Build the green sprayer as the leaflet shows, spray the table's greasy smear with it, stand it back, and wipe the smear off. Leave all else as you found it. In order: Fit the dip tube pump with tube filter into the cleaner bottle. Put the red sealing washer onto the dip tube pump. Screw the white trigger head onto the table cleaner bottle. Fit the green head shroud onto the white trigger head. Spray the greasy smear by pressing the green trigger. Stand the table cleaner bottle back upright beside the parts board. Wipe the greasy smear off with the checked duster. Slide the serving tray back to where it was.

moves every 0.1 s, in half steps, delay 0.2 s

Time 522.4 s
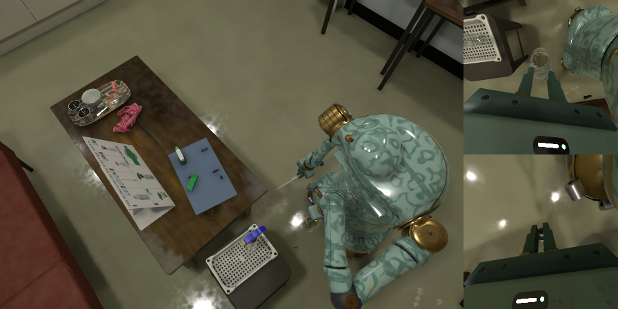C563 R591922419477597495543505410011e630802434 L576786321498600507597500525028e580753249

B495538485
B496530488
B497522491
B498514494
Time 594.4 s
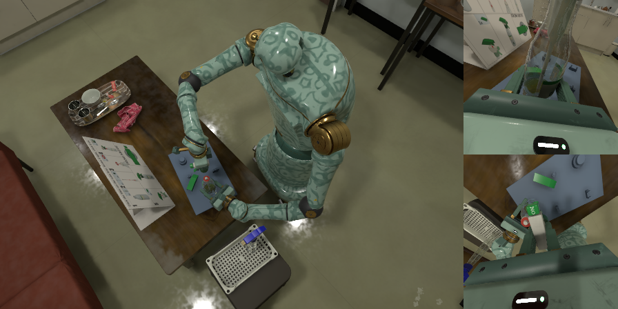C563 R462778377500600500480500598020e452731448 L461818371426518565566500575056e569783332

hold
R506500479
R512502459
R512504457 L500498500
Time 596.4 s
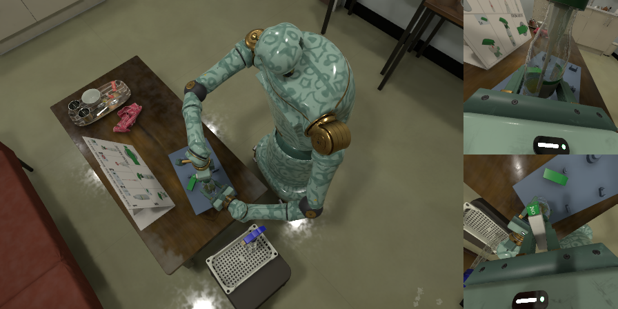C563 R464786367500600500480500598020e458735439 L461818371426518565566500575056e569783332

R502504500500600500500
R502504500500610500500
R500504500500610500500
R500504502500610500500
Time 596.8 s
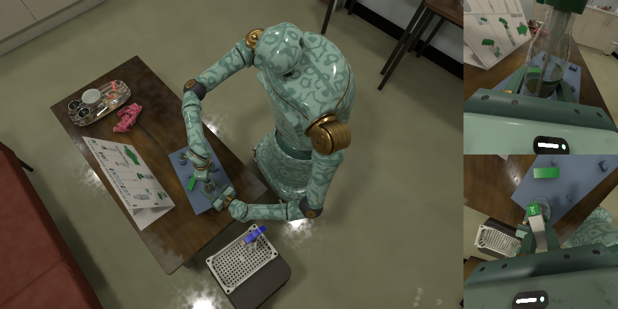C563 R465786367500600500524500597020e457732439 L461818371426518565566500575056e569783332

R502502502500610500500
R502502502500612500500
R502502502500610500500
R502502502500610500500
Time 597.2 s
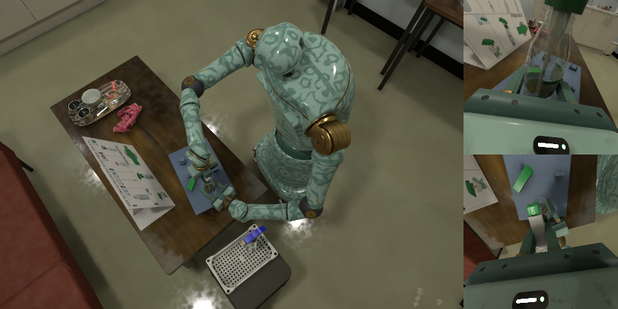C563 R465786367500600500588500548020e456727439 L461818371426518565566500575056e569783332

R502502502500610500500
R502502500500610500500
R502500500500610500500
R502500502500610500500
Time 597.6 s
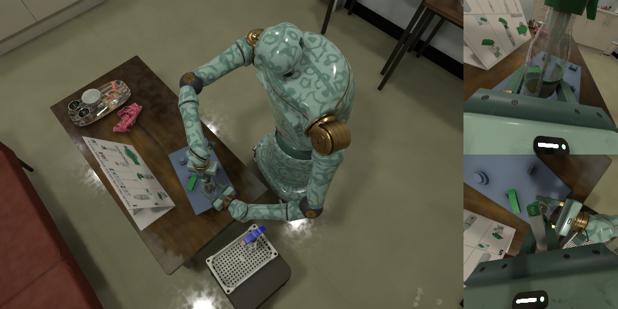C563 R465786367500600500594500467020e456722438 L461818371426518565566501575056e569783332

R502500502500610500500
R502498502500608500500
R502498500500584500500
R502498500500540500500
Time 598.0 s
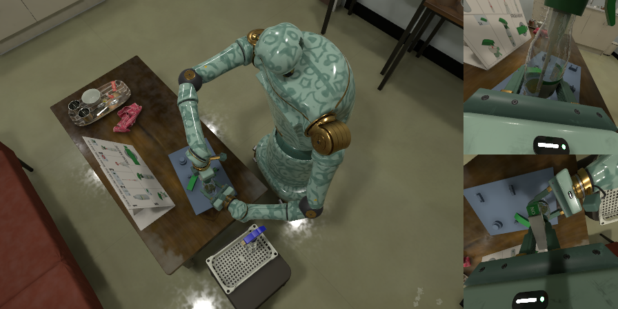C563 R464786367500600500539500408020e456716437 L461818371426518565566501575056e569783332

hold
R502498502500502498500
hold
hold
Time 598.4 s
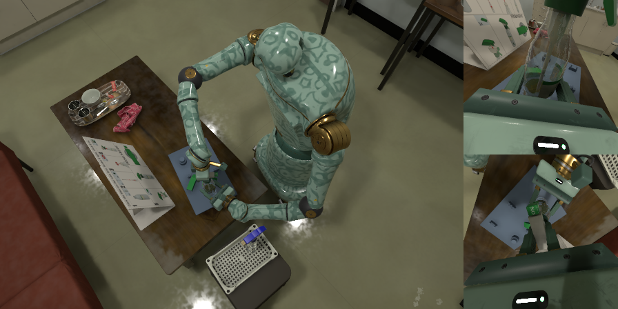C563 R464786367499600500501500400020e456713437 L461818371426518565566500575056e569783332

R504498500500500500521
hold
hold
hold
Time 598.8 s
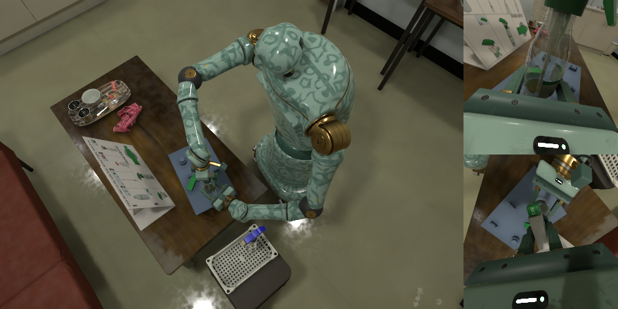C563 R465786367500600500501500400040e457713437 L461818371426518565566500575056e569783332

R500500502500472500540
R500500502500424500540
R500498502500394500540
R500498500500384500500
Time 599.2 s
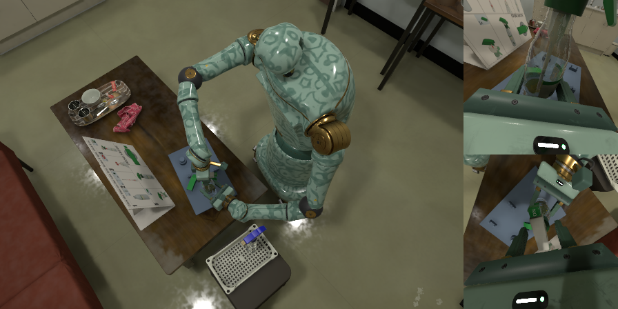C563 R465786367500600500509500400070e456713437 L461818371426518565566500575056e569783332

R502500500500382500500
R500500500500382500500
R500498502500384500500
R500498502500384500500
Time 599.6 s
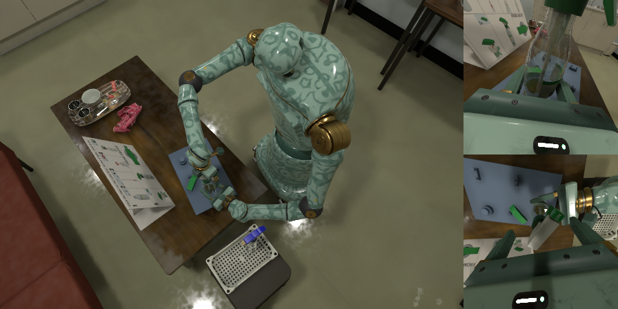C563 R465786367500600500581500442110e456720438 L461818371426518565566500575056e569783332

R502500500500384500500
R502500500500382500500
R502500500500382500500
R500498500500382500500
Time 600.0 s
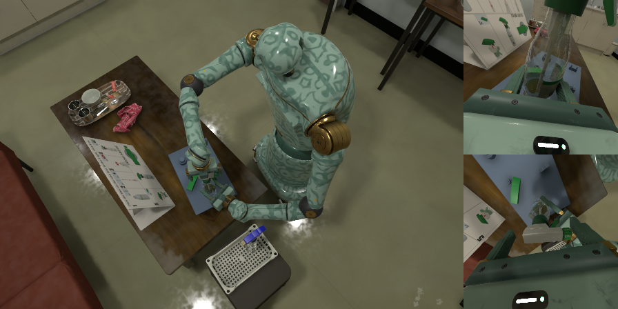C563 R465786367500600500596500526110e456726439 L461818371426518565566500575056e569783332

R500498500500382502460
R500500502498384500460
R502500502500410500460
R500500502500458502460
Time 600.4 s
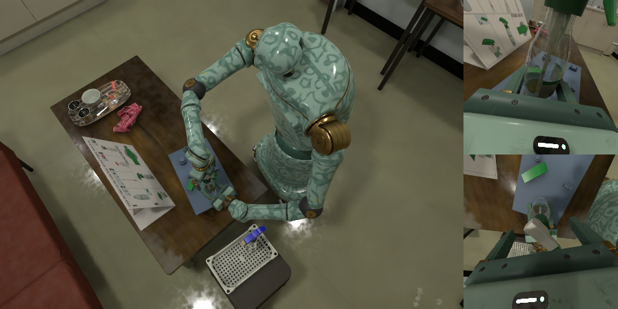C563 R465786367500600501539499592106e457732439 L461818371426518565566500575056e569783332

R502498500500516500460
R500498500500574500465
R500500500500608500500
R500500502500618502500
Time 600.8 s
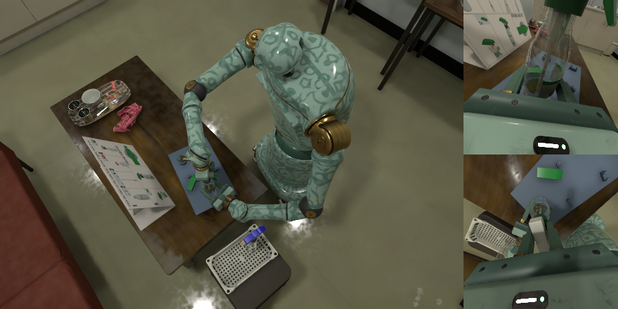C563 R465786367500600501506499600025e458734439 L461818371426518565566500575056e569783332

R500500502500620502500
R500500502500618500500
R500500502500618500500
R502500502502618500500
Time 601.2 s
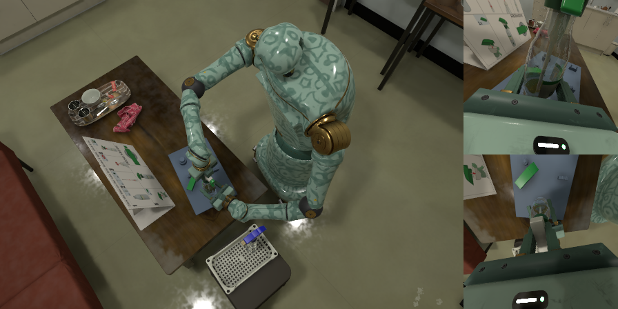C563 R465786367500600500580500561020e456729439 L461818371426518565566500575056e569783332

R502500502502618500500
R502500502502618500500
R504500502502618500500
R504500502502616500500
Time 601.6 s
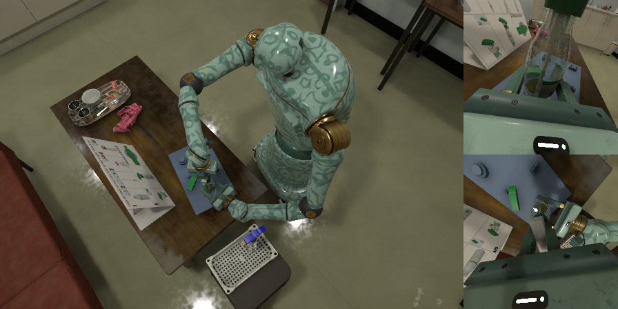C563 R464786367500600500597500475020e456723439 L461818371426518565566501575056e569783332

R504500502502616500500
R504500502502618498500
R504498502500592498500
R504498502500542500500
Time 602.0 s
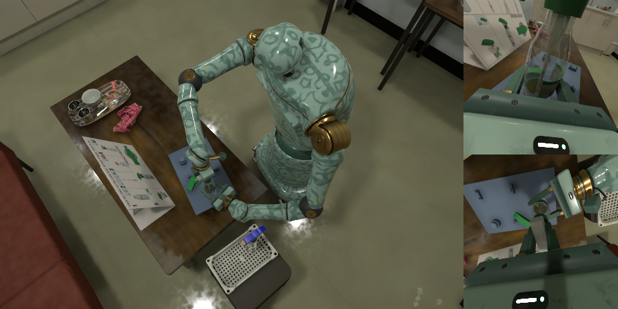C563 R464787367499600500541500409020e456716438 L461818371426518565566500575056e569783332

hold
R504498500502500498500
hold
hold
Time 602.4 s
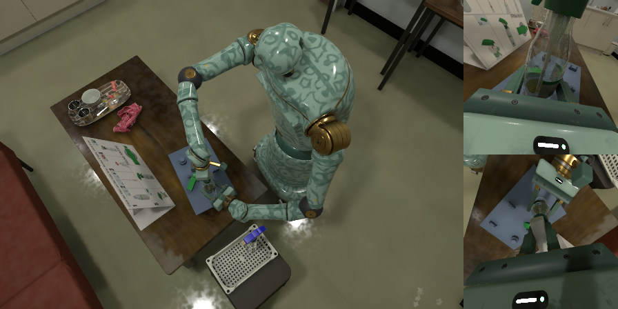C563 R464787367499600500501500400020e456713437 L461818371426518565566500575056e569783332

R504498502500500498521
hold
hold
hold
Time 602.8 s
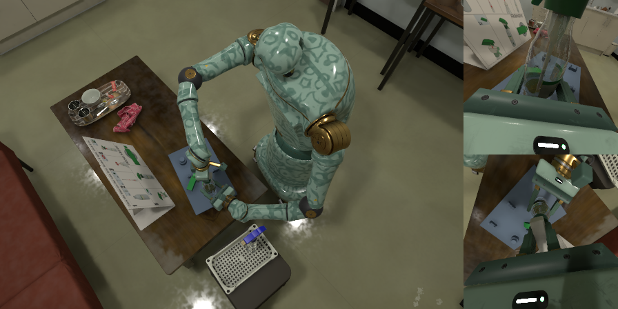C563 R464787367500600500501500400024e456713437 L461818371426518565566500575056e569783332

R502500500500472500540
R502500500500426500540
R500498502500394500540
R500498502500382500500
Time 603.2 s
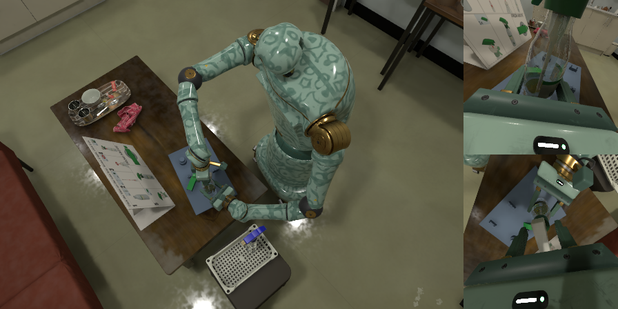C563 R465787367500600500509500400070e456714437 L461818371426518565566500575056e569783332

R502498500500382500500
R500500500500384500500
R500500502500384500500
R500500502500382500500
